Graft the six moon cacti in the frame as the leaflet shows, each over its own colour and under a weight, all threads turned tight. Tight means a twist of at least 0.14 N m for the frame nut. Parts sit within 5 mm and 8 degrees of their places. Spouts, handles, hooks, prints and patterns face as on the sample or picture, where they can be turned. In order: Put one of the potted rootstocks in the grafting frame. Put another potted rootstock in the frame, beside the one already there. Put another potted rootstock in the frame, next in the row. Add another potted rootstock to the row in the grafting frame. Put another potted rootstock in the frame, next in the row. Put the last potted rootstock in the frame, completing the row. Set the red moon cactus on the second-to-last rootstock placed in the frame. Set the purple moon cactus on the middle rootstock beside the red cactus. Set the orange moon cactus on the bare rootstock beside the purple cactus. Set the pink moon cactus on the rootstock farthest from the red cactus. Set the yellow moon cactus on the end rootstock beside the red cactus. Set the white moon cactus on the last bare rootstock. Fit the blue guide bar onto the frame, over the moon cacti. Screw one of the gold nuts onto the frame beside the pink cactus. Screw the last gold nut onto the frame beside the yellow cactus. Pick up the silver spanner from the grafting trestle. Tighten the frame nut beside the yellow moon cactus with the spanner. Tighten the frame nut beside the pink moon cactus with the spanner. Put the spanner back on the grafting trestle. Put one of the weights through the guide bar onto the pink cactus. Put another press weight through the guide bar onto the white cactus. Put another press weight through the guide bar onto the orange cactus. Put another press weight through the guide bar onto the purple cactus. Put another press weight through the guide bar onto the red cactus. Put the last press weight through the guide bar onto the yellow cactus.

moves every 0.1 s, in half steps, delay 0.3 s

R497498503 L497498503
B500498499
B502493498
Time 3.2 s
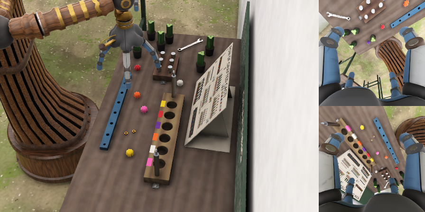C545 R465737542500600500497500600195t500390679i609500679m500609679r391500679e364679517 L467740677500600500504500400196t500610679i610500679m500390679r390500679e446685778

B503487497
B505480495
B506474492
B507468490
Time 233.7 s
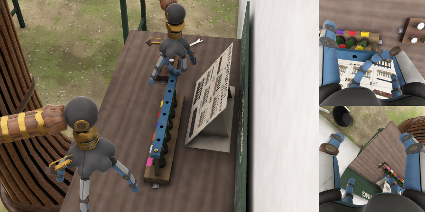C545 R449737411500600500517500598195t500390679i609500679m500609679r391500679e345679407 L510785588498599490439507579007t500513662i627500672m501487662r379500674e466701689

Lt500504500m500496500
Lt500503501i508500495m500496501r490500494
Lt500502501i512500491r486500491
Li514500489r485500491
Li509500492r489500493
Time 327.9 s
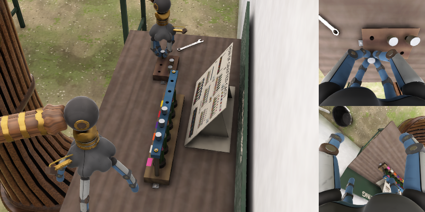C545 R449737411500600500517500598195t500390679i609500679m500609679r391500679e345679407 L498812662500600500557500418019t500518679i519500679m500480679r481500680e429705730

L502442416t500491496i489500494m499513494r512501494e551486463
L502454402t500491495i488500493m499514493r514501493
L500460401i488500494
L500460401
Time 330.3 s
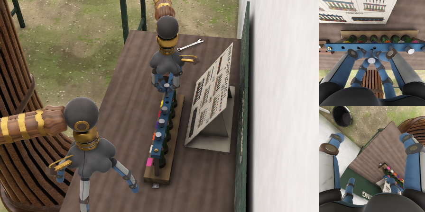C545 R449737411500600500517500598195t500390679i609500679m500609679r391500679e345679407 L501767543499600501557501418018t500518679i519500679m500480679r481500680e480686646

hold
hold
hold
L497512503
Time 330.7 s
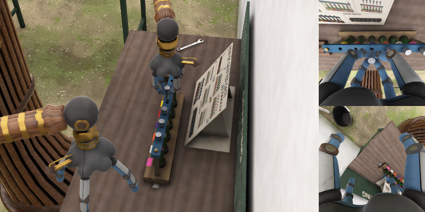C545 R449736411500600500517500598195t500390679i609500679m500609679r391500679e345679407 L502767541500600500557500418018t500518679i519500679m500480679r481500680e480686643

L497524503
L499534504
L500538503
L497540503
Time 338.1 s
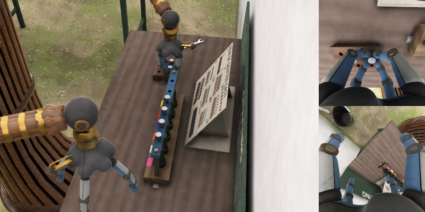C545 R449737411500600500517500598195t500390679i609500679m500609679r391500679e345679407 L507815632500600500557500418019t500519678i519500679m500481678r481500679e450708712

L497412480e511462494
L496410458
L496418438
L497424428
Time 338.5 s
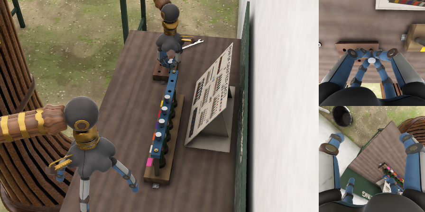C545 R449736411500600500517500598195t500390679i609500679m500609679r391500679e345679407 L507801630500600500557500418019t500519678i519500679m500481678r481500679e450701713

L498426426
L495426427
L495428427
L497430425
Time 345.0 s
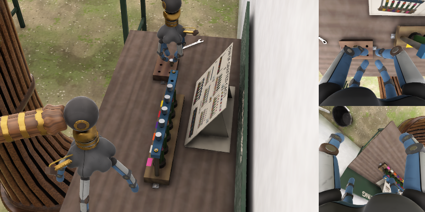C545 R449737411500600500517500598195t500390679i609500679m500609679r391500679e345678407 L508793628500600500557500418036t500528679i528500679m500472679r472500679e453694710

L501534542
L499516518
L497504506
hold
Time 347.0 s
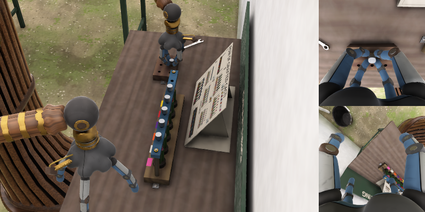C545 R449737411500600500517500598195t500390679i609500679m500609679r391500679e345679407 L509815646500600500557500418024t500521679i521500679m500478679r479500680e444706718

Lt500496497i493500496m500506496r508500495
Lt500493496i488500494m500511494r512500493
Lt500492495i486500493m500512493r514500492
Lt500492496i487500493r513500493
Lm500511494
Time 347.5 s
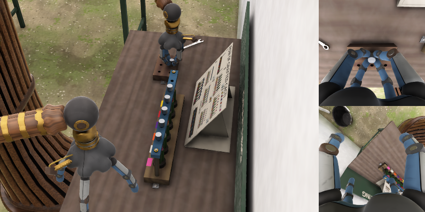C545 R449737411500600500517500598195t500390679i609500679m500609679r391500679e345679407 L509815646500600500557500418020t500520679i520500679m500480679r481500680e444706718

hold
hold
L499478501e500498500
L497456500
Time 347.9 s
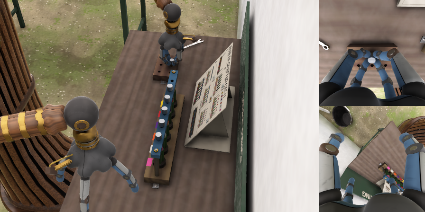C545 R449737411500600500517500598195t500390679i609500679m500609679r391500679e345679407 L509815646500600500557500418019t500519678i519500679m500481678r481500679e444706718

L495430487
L496410469
L499412443
L498426421
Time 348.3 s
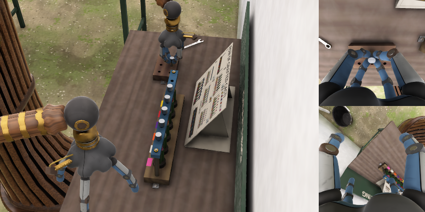C545 R449736411500600500517500598195t500390679i609500679m500609679r391500679e345678407 L509810646500600500557500418019t500519678i519500679m500481678r481500679e443704719

L496434411
L496436411
L496436411
L495434410
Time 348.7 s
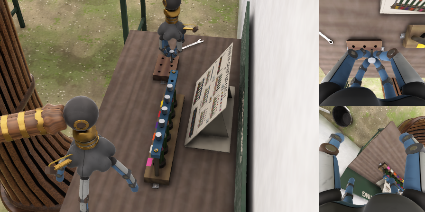C545 R449737411500600500517500598195t500390679i609500679m500609679r391500679e345678407 L509791631500600500557500418019t500519678i519500679m500481678r481500679e451692712

L495436410
L496436411e542478435
L496440408e542486430
L496448408e541484425
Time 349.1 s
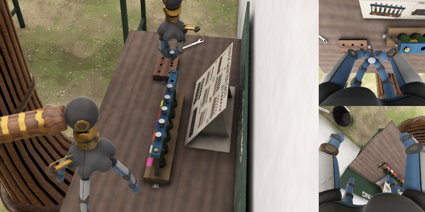C545 R449737411500600500517500598195t500390679i609500679m500609679r391500679e345678407 L508778613500600500557500418019t500519678i519500679m500481678r481500679e459687703

L496470402
L496494402
L495510424
L497516453
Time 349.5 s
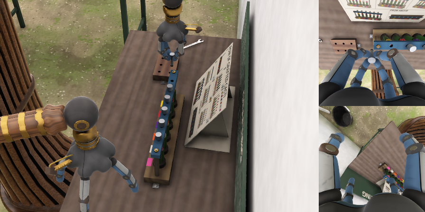C545 R449736411500600500517500598195t500390679i609500679m500609679r391500679e345678407 L508766593500600500557501418019t500519678i519500679m500481678r481500679e468682688

L498510482
hold
hold
L497498503
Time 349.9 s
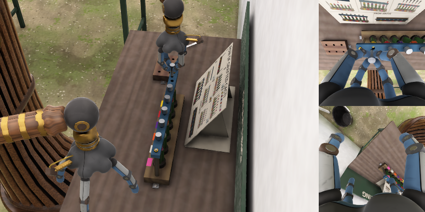C545 R449737411500600500517500598195t500390679i609500679m500609679r391500679e345678407 L508767575499600501557501418019t500519678i519500679m500481678r481500679e474683674

L497500500
L499510501
L500524503
L499534504
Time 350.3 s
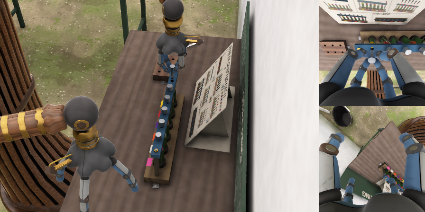C545 R449736411500600500517500598195t500390679i609500679m500609679r391500679e345678407 L507767575500600500557500418019t500519678i519500679m500481678r481500679e474683673

L497540503
L496540502r513501494
L497534503
L497518503
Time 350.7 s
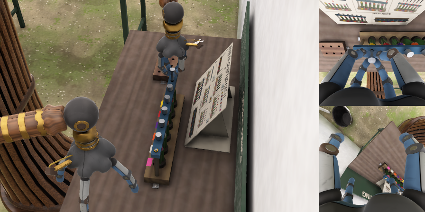C545 R449737411500600500517500598195t500390679i609500679m500609679r391500679e345678407 L508772575500600500557501418019t500519678i519500679m500481678r481500679e474686673

hold
hold
hold
hold
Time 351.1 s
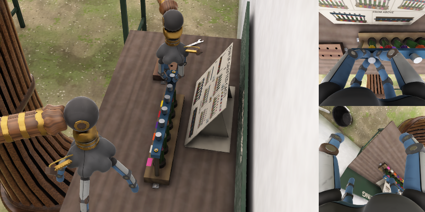C545 R449737411500600500517500598195t500390679i609500679m500609679r391500679e345678407 L507779575500600500557501418019t500519678i519500679m500481678r481500679e475690672

L500500503t500496498i494500497m500505498r507500497
Lt500499500i499500500m500501500r501500500
L497500503t500501500i501500500m500499500r499500500
Lt500502500i501500500m500498500r498500500
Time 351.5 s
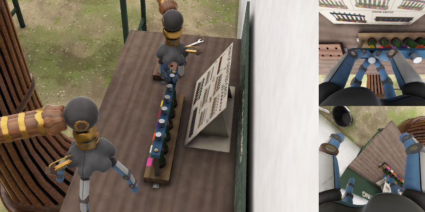C545 R449737411500600500517500598195t500390679i609500679m500609679r391500679e345678407 L507779575500600500557500418019t500519678i519500679m500481678r481500679e475690672

Lt500502499i502500499m500498499r498500499
Lt500503499i503500499m500497499r497500499
Lt500506500i507500500m500494500r493500500
Li505500501r494500500
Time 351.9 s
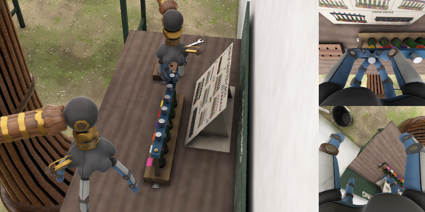C545 R449737411500600500517500598195t500390679i609500679m500609679r391500679e345678407 L507780575500600500557500418023t500521679i521500679m500479679r479500680e475690672

hold
Li501500500
hold
hold
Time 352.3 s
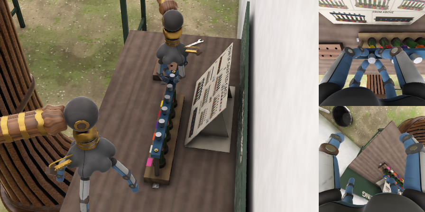C545 R449737411500600500517500598195t500390679i609500679m500609679r391500679e345678407 L507780575500600500557500418034t500527679i526500679m500474678r474500679e475690672

L499474501t500506500i506500500m500494500r494500500
L499446501t500507500i508500500m500492500r493500500
L497416503t500506500
L497400503
L497410503
L499436504r499500500
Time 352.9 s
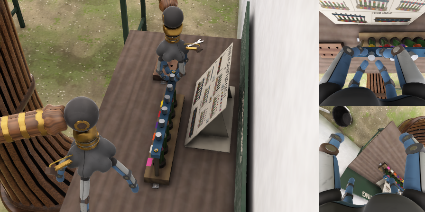C545 R449737411500600500517500598195t500390679i609500679m500609679r391500679e345678407 L508772575500600500557500418046t500533679i532500679m500467678r468500679e474684673

L500466503
hold
hold
hold
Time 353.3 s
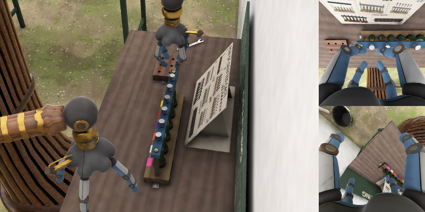C545 R449737411500600500517500598195t500390679i609500679m500609679r391500679e345678407 L507756575500600500557500418050t500534679i535500679m500465679r466500679e473677674

hold
hold
hold
L497498503
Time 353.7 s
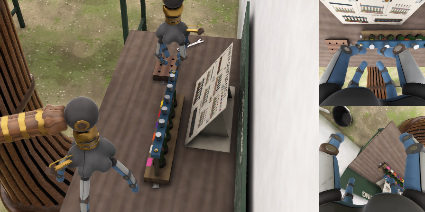C545 R449737411500600500517500598195t500390679i609500679m500609679r391500679e345678407 L508755575500600500557500418050t500534679i535500679m500465679r465500679e473676673

hold
hold
hold
L497500503
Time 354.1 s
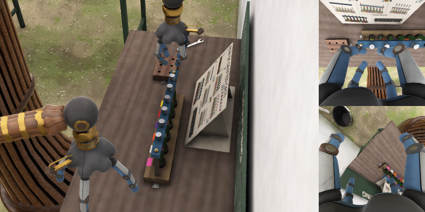C545 R449737411500600500517500598195t500390679i609500679m500609679r391500679e345678407 L507755575500600500557500418050t500534679i535500679m500465679r465500679e473676673

hold
hold
hold
hold
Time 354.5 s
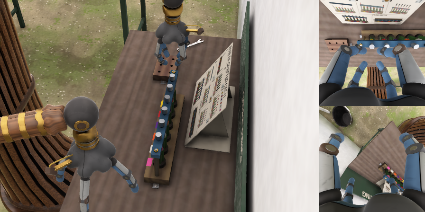C545 R449737411500600500517500598195t500390679i609500679m500609679r391500679e345678407 L507755575500600500557500418050t500534679i535500679m500465679r465500679e473676674

done
